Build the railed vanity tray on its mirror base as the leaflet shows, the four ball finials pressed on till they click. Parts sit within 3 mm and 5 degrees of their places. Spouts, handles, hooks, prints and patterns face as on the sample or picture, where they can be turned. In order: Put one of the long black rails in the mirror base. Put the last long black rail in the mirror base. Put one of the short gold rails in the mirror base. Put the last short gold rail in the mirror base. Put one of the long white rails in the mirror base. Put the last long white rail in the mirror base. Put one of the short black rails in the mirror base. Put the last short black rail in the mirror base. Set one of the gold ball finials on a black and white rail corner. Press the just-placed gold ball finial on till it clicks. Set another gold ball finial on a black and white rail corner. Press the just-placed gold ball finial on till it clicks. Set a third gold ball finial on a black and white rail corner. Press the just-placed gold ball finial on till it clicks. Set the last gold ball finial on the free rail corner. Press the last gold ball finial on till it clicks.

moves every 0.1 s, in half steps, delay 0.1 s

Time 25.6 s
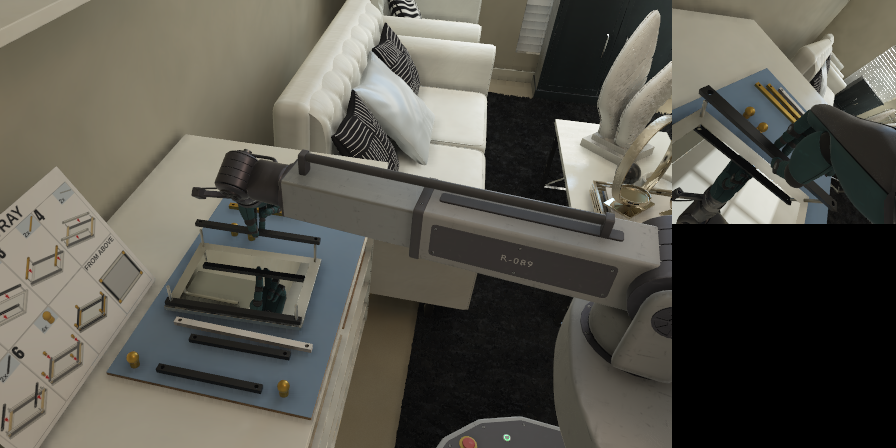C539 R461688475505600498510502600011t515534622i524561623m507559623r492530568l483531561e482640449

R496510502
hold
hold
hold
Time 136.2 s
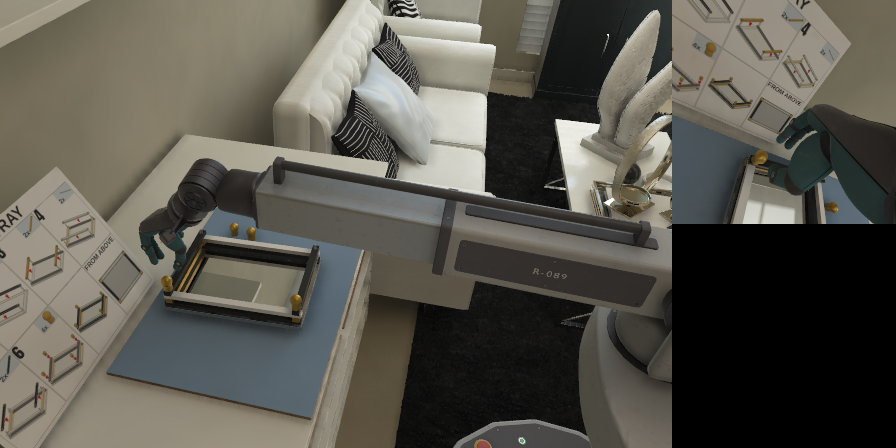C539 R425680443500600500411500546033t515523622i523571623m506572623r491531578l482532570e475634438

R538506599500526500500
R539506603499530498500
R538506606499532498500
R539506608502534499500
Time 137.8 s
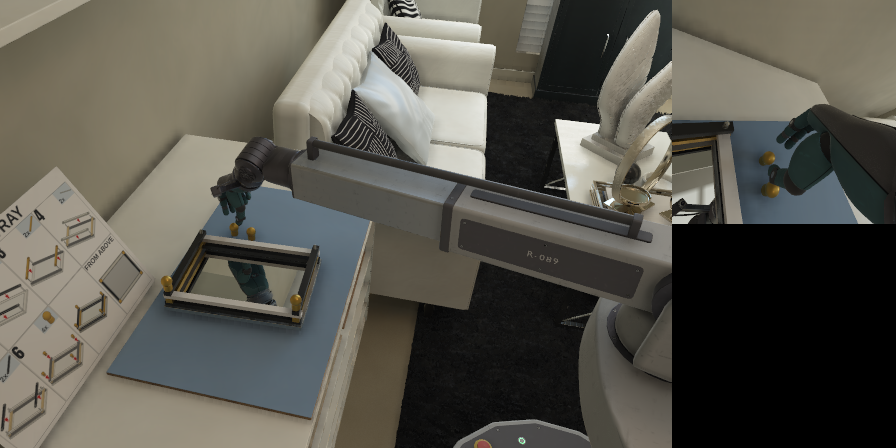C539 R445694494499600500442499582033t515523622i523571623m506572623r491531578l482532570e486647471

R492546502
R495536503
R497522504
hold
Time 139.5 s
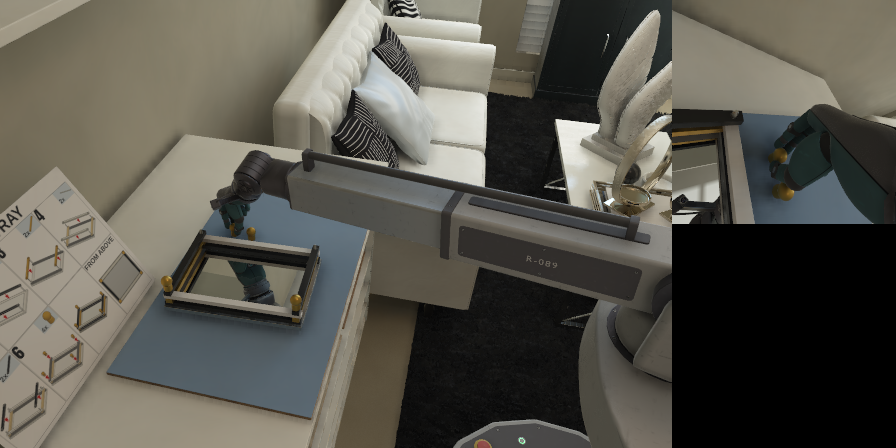C539 R444703495501600500442501581018t515529622i524560622m506562623r491531578l482532570e484654472

Rt501509498i500501500m500495499r500499496l501499498
Rt501507499i500502501m500496500l501499496
Rt500505499i500499500m500496499r500499496
Rr500499496l501500497
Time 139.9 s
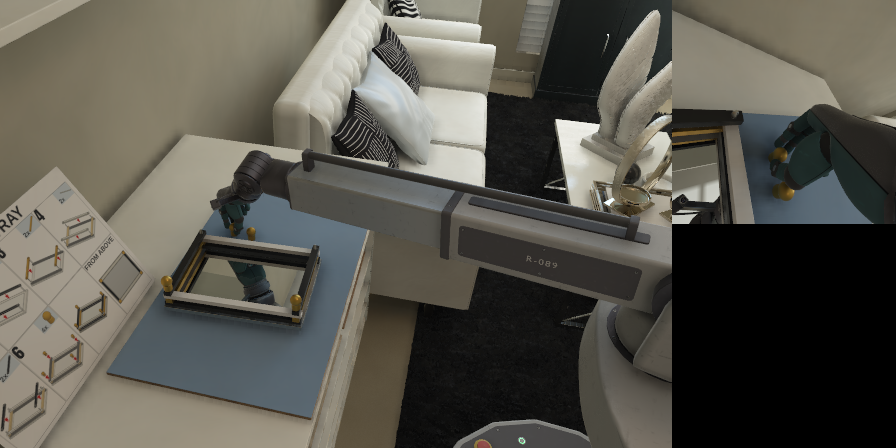C539 R444703494500600500442501581016t516531622i524563623m506561624r492530575l482531567e484654472

Rm500495498r500499496l501500498
Rr500499496l501500498
hold
R499502503r500500497l501500499
R499488503r500500497
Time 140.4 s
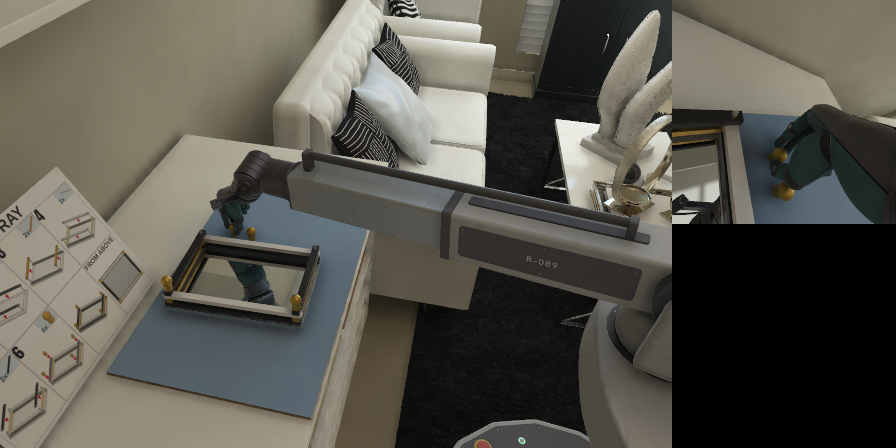C539 R444703494501600500442501581016t516531622i524562622m507561623r492529572l483531564e484654472

R498470501
R498448501l501500500
R495434498
R479430483500490500500
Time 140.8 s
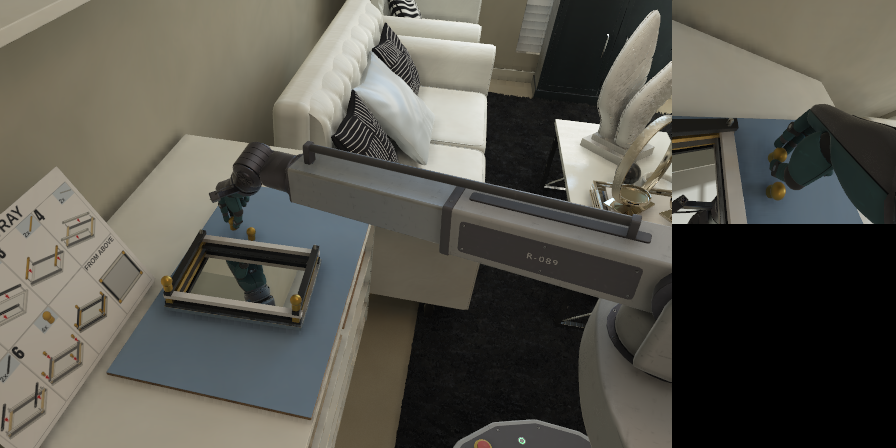C539 R444694494500600500442501581016t516531622i524562622m507561623r492529570l483531563e484645472

R460438466500480500500
R446464455500468500500t499506498m499494498r500500498l501500500
R441492450500462500500t500507498r500500497l501500499
R451506457500470500500t500508498m499493497l501500498
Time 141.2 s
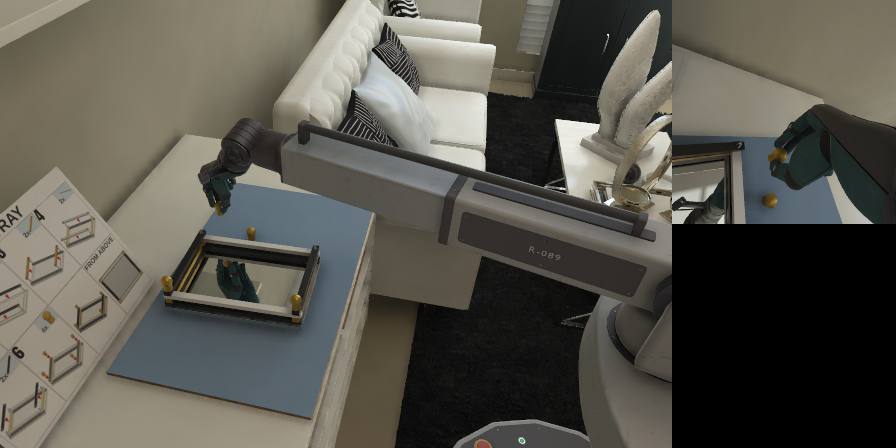C539 R436683487500600500429500570015t515531622i524562622m506561623r492529570l483531562e478637468

R463508469498482501500i500498500r500500496
R479508483498490501500l501500499
R491506495r499500497l501500499
hold
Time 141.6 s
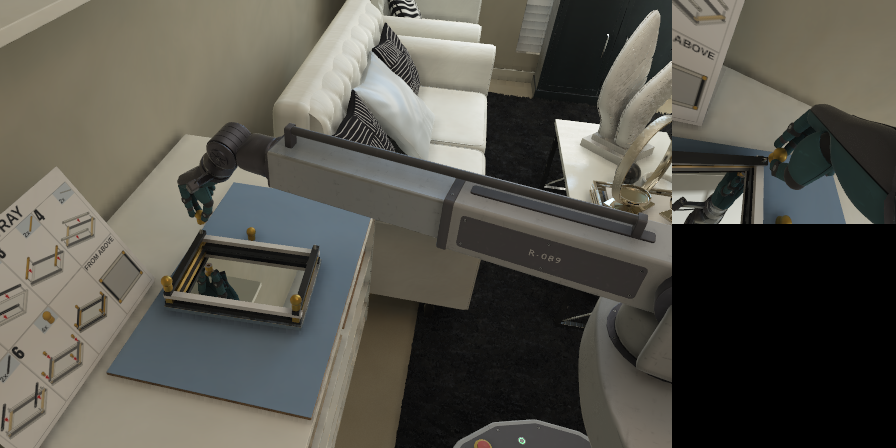C539 R430683480500600500421500561015t516531622i524561623m506560623r492529567l483531560e475637466

hold
R497514499498500505500
R496522497498500510500
R496522497
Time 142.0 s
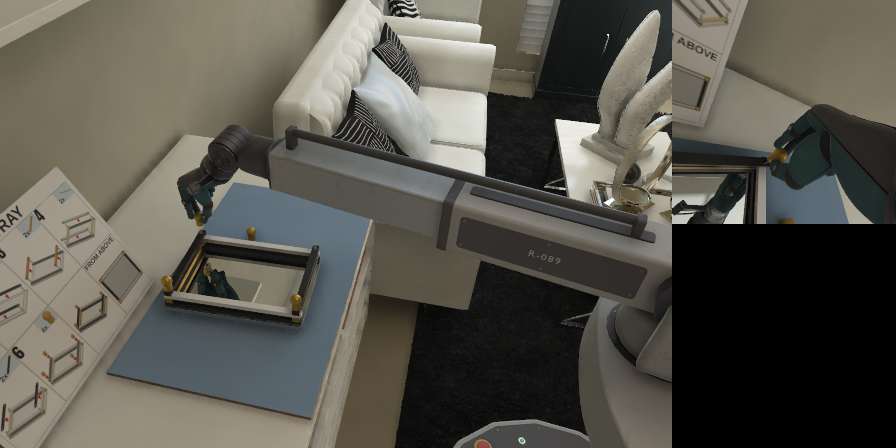C539 R430685480498600499421499561015t516531622i524561623m506560623r492529566l483531559e476638466

R497518499
R496514502
R497514504
R499516503
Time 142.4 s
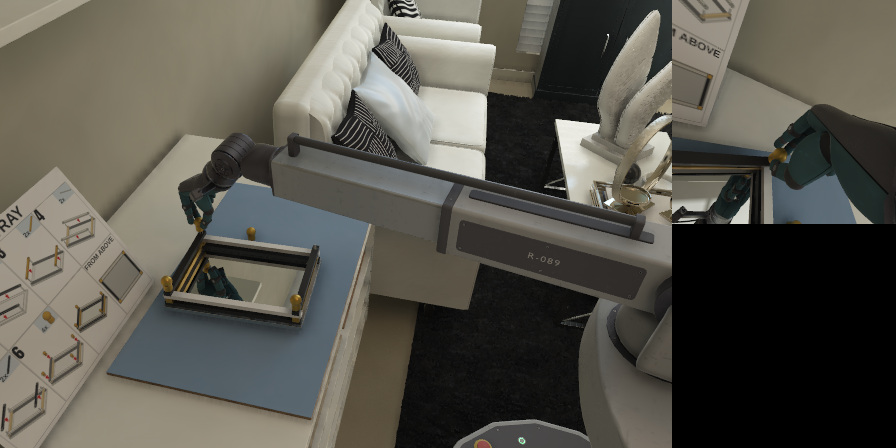C539 R429688480496600499421497561015t516531622i524561623m506560623r492529566l483531559e477642465

R499516503
R498512501500500500500
hold
R498506501
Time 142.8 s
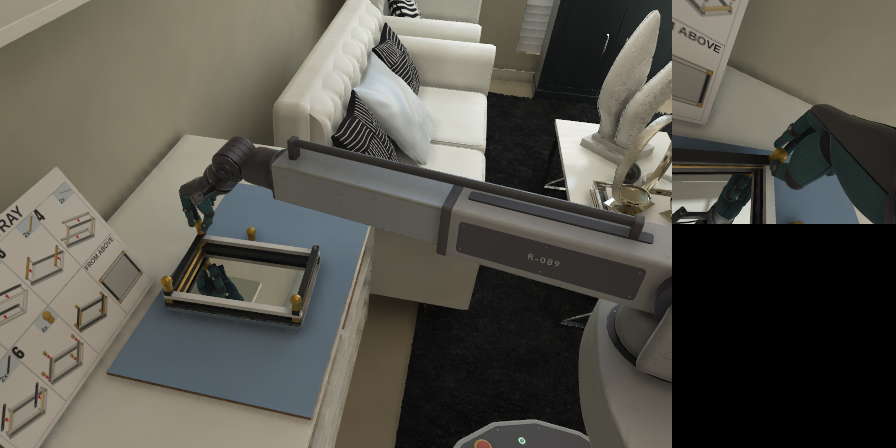C539 R429689480496600499421497561015t515531622i524561623m506560623r492529566l483531559e477643465

hold
hold
Rt499507498i499499500r500500498
Rt499504499m500497499r500500499l501500500
R496508502t501500500i501500500m501500500r500500501l500500501
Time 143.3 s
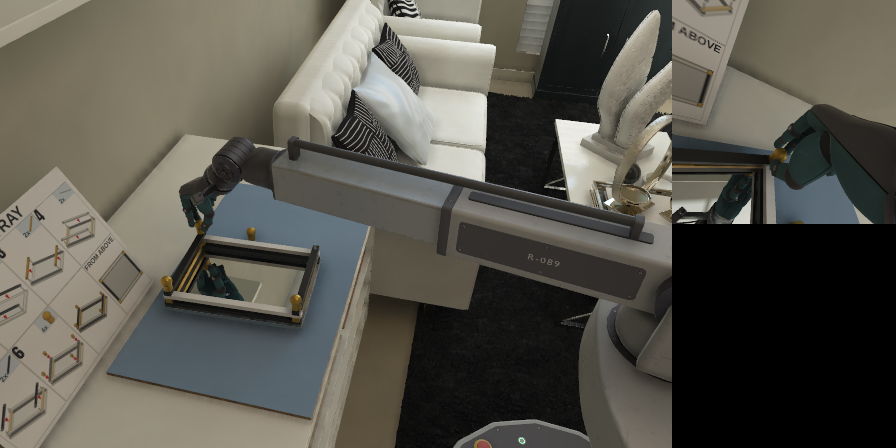C539 R429689480496600499421497561015t515531622i524561623m506560623r492529566l483531559e477644465

R497508504501500497500t500499500i501501500m500501500r499500500l500500501
R497506504501500493500l500500501
R498504501500500491500t500499500i500502501m499501500r500500499l501500500
R498502501t500499500m500501500l501500500
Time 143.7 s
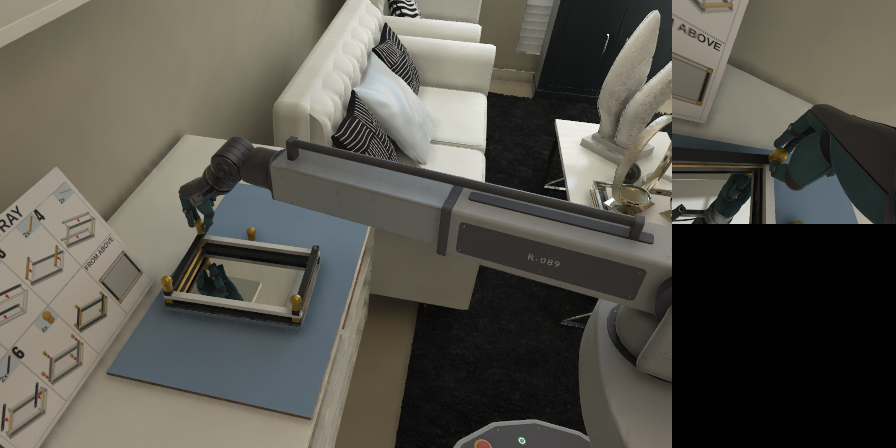C539 R429690480498600500421498561017t515529622i524562623m506561623r492529567l482531559e476643465

R499496503t500495500i500505501m500506500r500501500
R497490504i500507500m500509499r500500503l500501504
R497488504t500506500i499494499m501495500r499502511l500502512
R498484501t500507500m501494500
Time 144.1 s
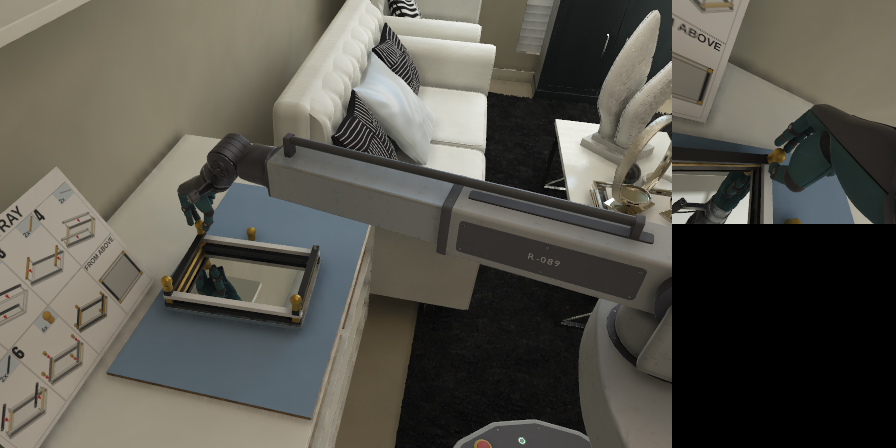C539 R429688480500600500421500561028t515525622i524567624m505568623r492529569l482531561e475641465

R498486501t500507500m501495500
R498490501t500506499i500496499m500497499r500501502l500501503
R497496504t500505500m500495500
Rm500495500
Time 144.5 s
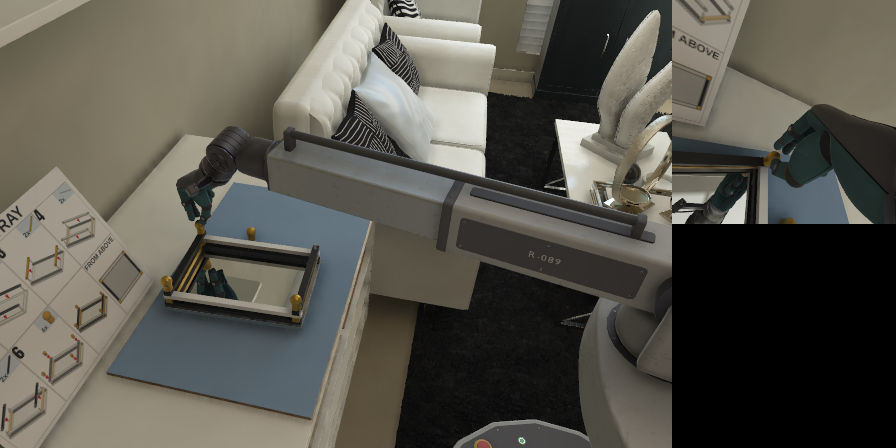C539 R429684480500600500421500561010t515534622i524557622m507561623r491531579l482532570e475638465

Rt500499500i500504501m499500500
R498508501t501511495i499497499m499495497r500499497l501500499
R498512501t500502500i500505501m500499500r500500499l501500500
R498516501i501500500
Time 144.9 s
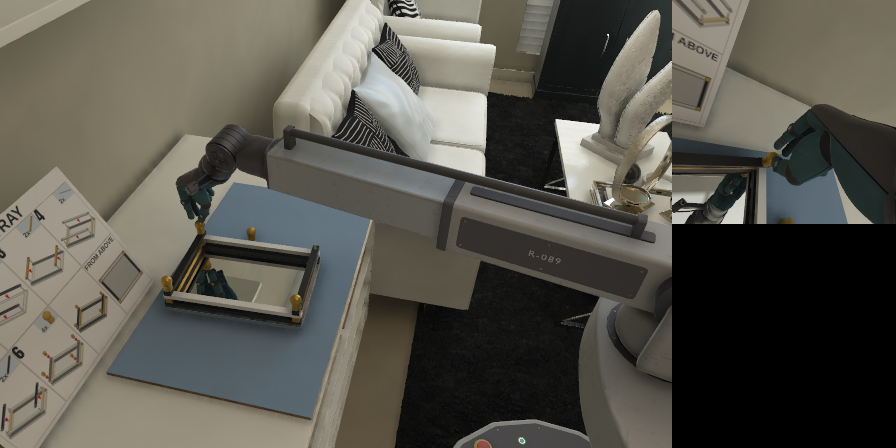C539 R429684480500600500421500561002t516540620i523557622m506556622r491531578l482532570e475638465

R498516501i501502500l500500501
R499518503i500499500
R497520504
R497522504
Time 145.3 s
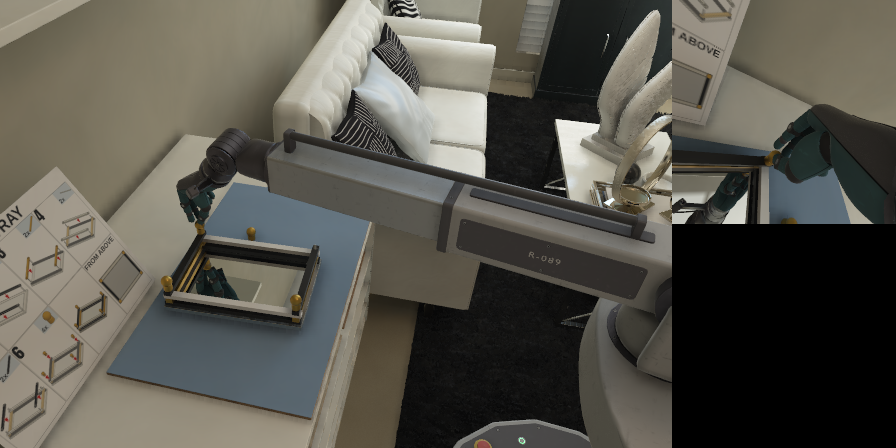C539 R430686480500600500421500561003t516540622i524559622m506556623r492532578l482532570e475640465

R496526502i500499500
R496528502t500504499i500498500m500496499
R496528502t500507497i499497499m500495498r500499497l501500498
Rr500499496l501499497
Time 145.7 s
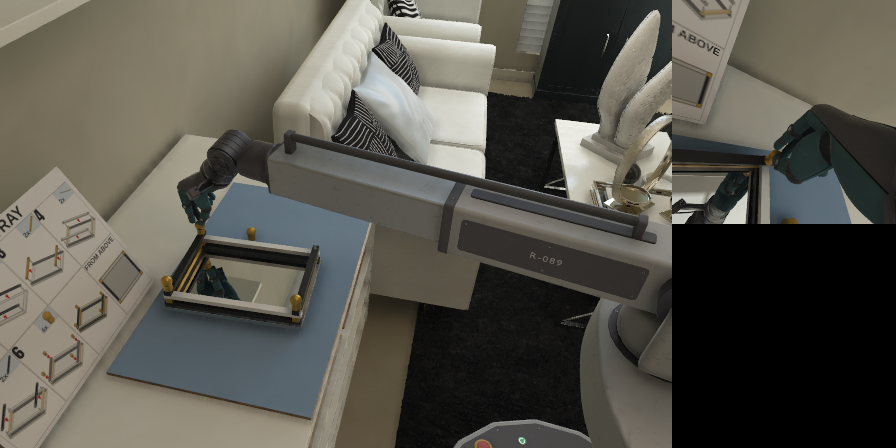C539 R430686480500600500421500561003t515539621i524558622m506557623r492532578l482532570e475641465

Rl501499496
R496526502499500498500t500507498r500499496
Rr500499496
R498528501r500500498
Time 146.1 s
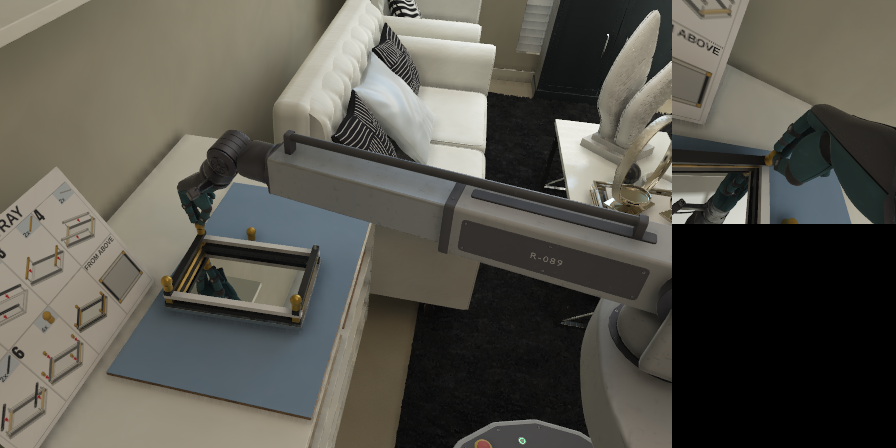C539 R429686480500600500421500561003t515539621i523556621m506556623r492530575l482531566e475641465

R498532501r500500499
R498534501
hold
R496534502
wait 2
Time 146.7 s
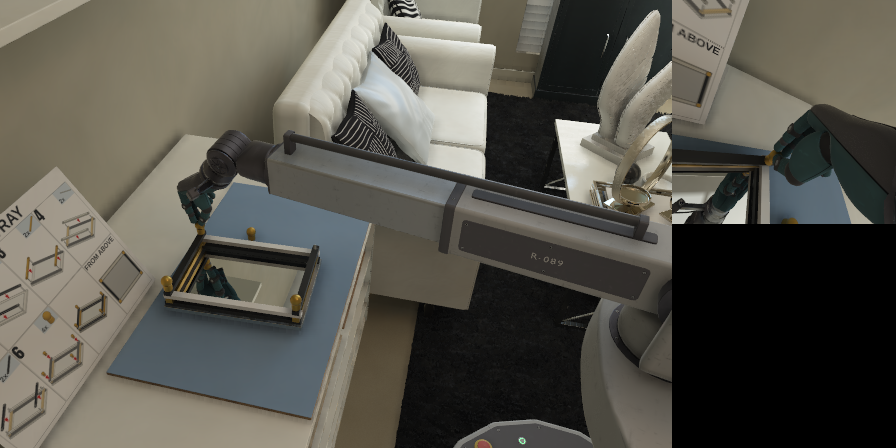C539 R429686480500600500421500561003t515539621i523556621m506556622r492530573l482531565e474641465

R496526502t500506499i500501501m500497499r499500500l500501502
R498520501t500499500i501505501m500502500r500500502
R498518501t500493501i501509502m500508501r500501503l500501502
R498514501t500490501i501509501m500510500r500501503l500501502
R498514501t500488502m500510501r500501503l500501502
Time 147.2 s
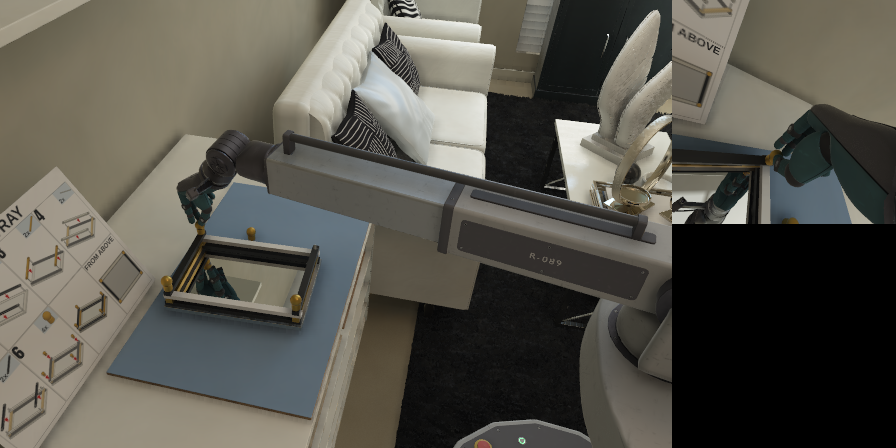C539 R429687480500600500421500561012t515536620i524564623m506563623r492531576l482532567e475641465

R499514503t500489502i500503500m500505500l500501502
R499510503m500501500l500500503
R499510503t500499500
R498512501t500502500
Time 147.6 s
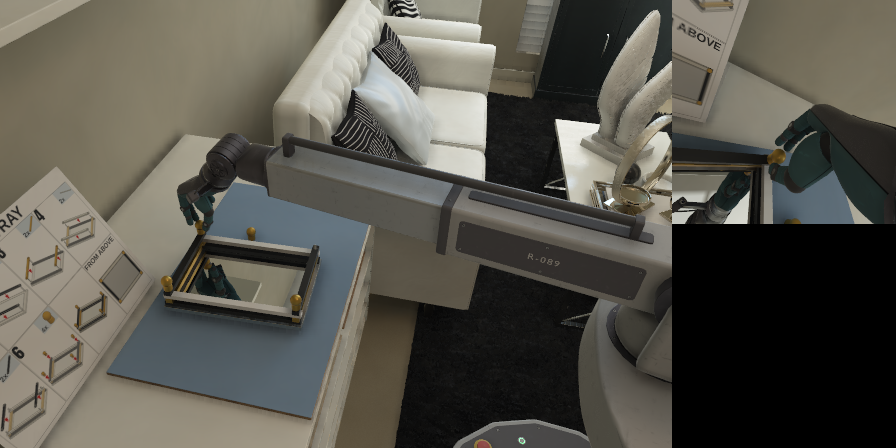C539 R429689480500600500421500561026t515526622i524566623m506567623r492531578l482532570e475642465

R498510501
R498508501t500502500
Rt500502500i500498500m500498500
Rt500505500i500495500m500495500
Rt500506500m500495500
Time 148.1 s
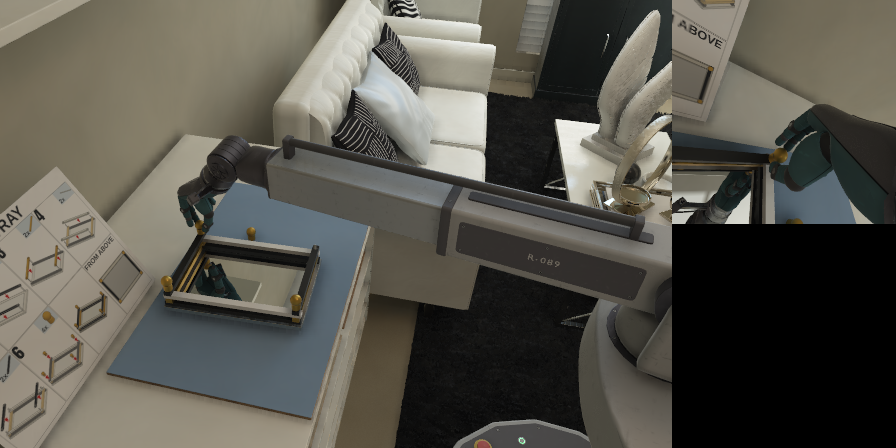C539 R429690480500600500421500561022t515529622i524566623m506566623r492532579l482532571e475643465

Ri500495499m500495500
Rt500500499i500496499
Rt500500499i500496499m500500499
Rt500506498i499500500m500497499r500500498l501500499
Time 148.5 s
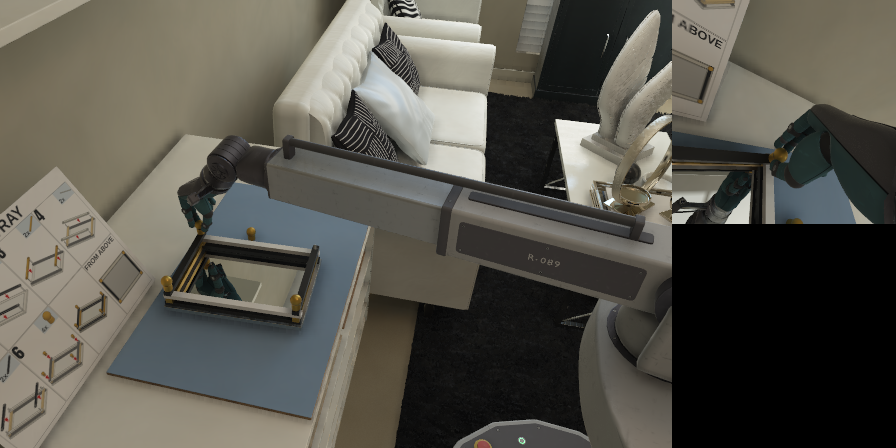C539 R429689480500600500421500561016t515531623i524561622m506562624r492532579l482532571e475643465

Rt501510497m500496498r500499496l501499497
R499504503t501508498m500497499l501499496
R499502503i500499500r500499496l501499496
R497498504r500499496l501500497
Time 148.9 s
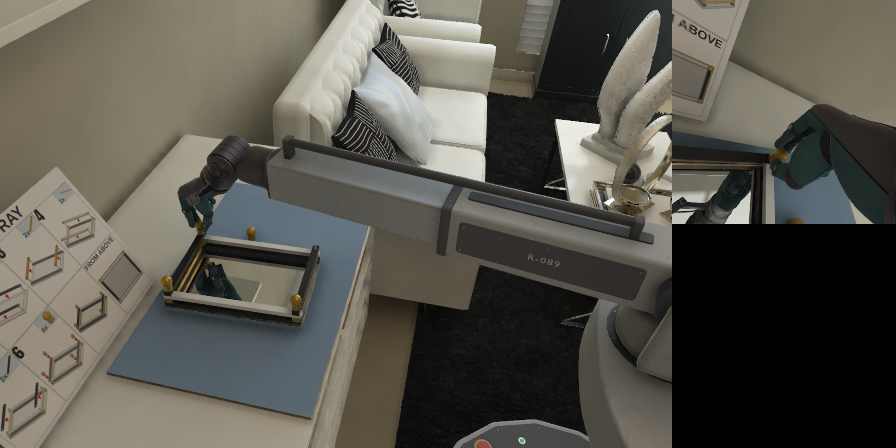C539 R430689480500600500421500561016t515532622i523562623m507562623r492531575l482531567e475643465

R497494504i500498500m499496499r500499496l501500497
R497492504t500507498r500499496l501500497
Rr500499496l501500497
Rt500507498i500498499r500499496
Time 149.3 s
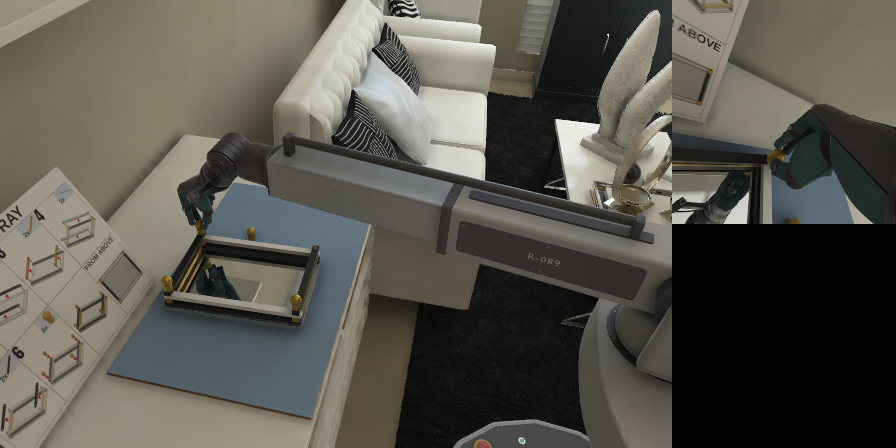C539 R430688480500600500421500561013t516533622i523561622m506560623r492530571l483531563e475641465

Rt500507498
Rr500500497
Rt500505499r500500498
R498504501t500502500m500499500r499500500
R498502501t500499500i500501500m500501500r500500501
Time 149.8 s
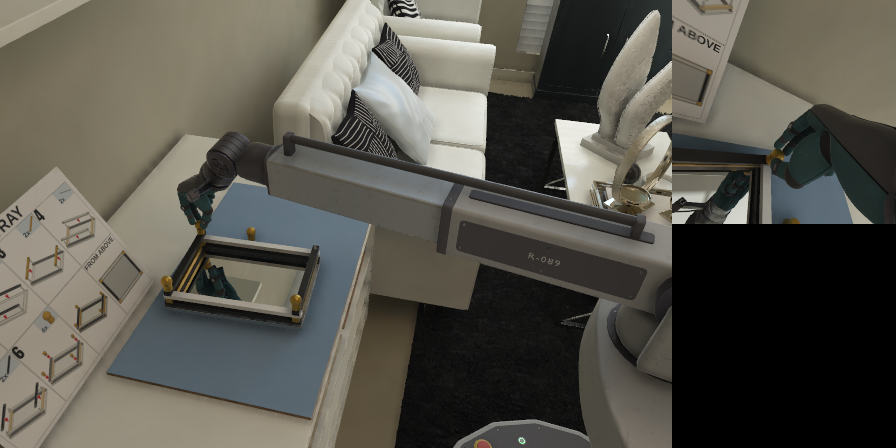C539 R430688480500600500421500561012t515533622i524560622m506560623r492529569l483531561e475641465

R496502502
R496500502t500499500i500502501m500501500
R499496503t500499500i500502501m500502500
R499492503t500497500i500504500m500504500l500500501
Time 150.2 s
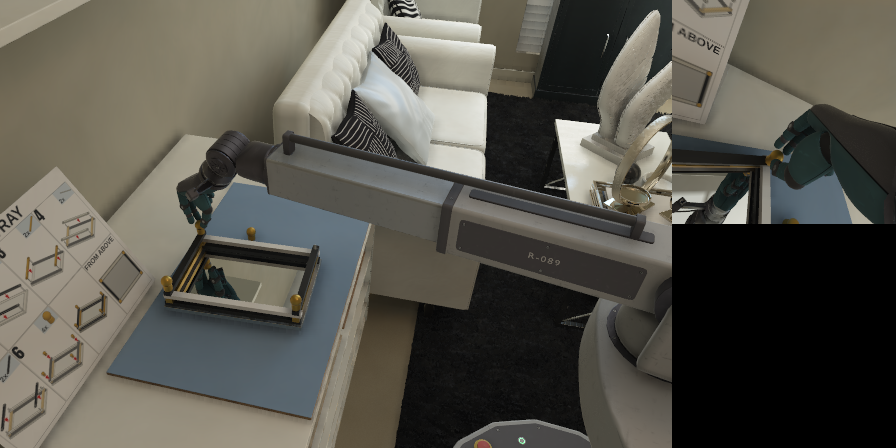C539 R429686480500600500421500561015t515532622i524562623m506561623r492529570l483531561e475640465

R499488503t500493500i500508500m500509500r499501503l500500502
R498484501t500493500i500509500m500509500r499502505l499501504
R498484501l499501505
R496488502r500501503l500501504
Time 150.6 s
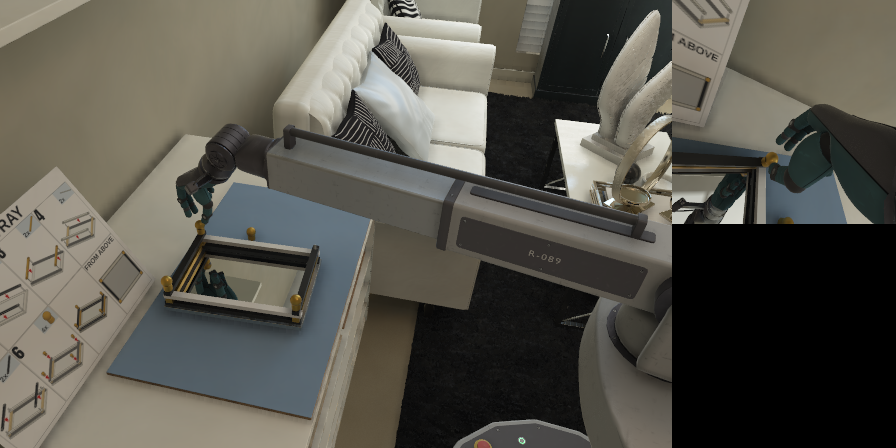C539 R430682480500600500421500561031t515525622i524570623m506570623r492531574l482531565e475637465

R496492502r500500503l500501505
R499496503t500499500r500500502
R499500503r500500502l500501503
hold
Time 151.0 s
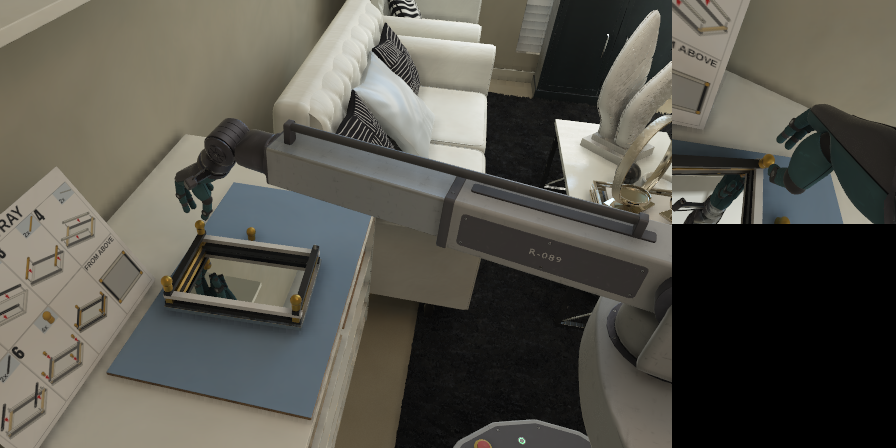C539 R429680480500600500421500561033t515524622i524571623m506571623r492531578l482532569e475635465

hold
R523504511500498500500l500500501
R551506525500496500500
R578508534500490500500
R587516539500488500500
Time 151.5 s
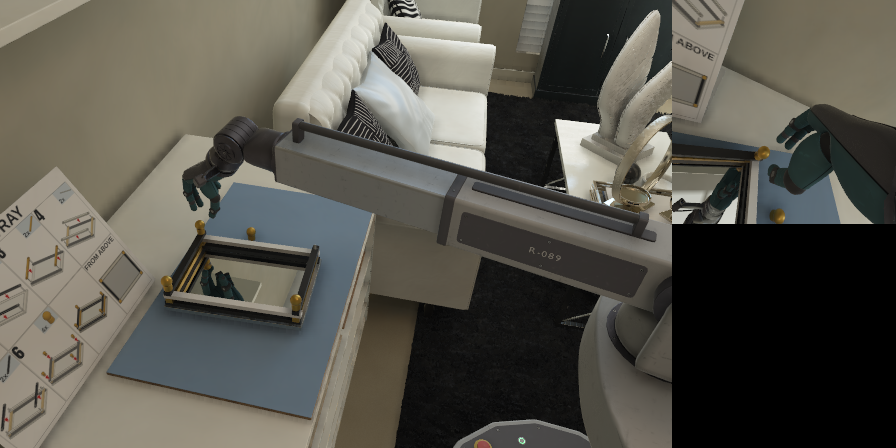C539 R437681483500600500419500559033t515524622i524571623m506571623r492531578l482532570e485635469

R584538538498488501500
R570558531498490501500
R546566523499494498500
R526558512
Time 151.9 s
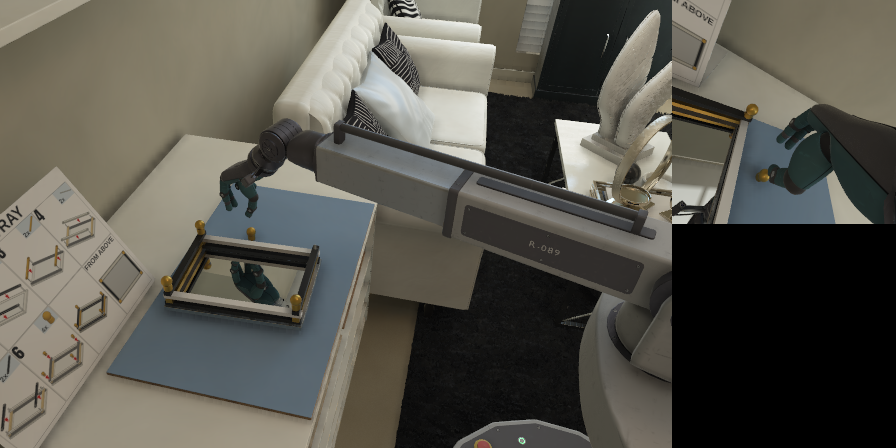C539 R454689490499600500415499552033t515524622i524571623m506571623r492531578l482532570e500644475

R510538507
hold
hold
hold
